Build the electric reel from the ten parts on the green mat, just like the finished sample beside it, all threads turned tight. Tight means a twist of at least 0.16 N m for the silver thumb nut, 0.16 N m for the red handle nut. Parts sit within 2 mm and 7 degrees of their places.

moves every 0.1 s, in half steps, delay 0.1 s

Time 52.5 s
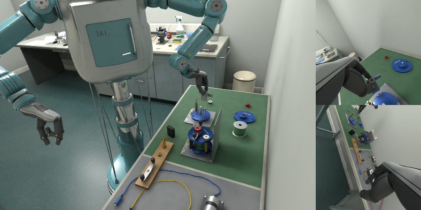C533 R398613385497594466600500490011t515528624i515565626m507544574e323552447 L544633480526594479435501424005t516468624i516443625m506455563e557544503

L500538500
L500524500
L500512500
L500506500
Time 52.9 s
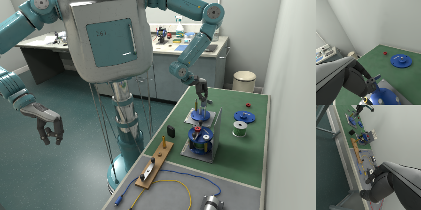C533 R398613385497594466600500490011t515528624i515565626m507544574e323552447 L544641480526594479436500424005t516468624i516443625m506455563e555549501

L500504500
hold
hold
hold
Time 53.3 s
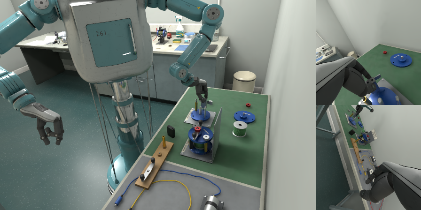C533 R398613385497594466600500490011t515528624i515565626m507544574e323552447 L544642480526594479435500424005t516468624i516443625m506455563e555550501

L500502500502500500500
L502506498508500499500
L502508498510500497500
L502510498
L500510500
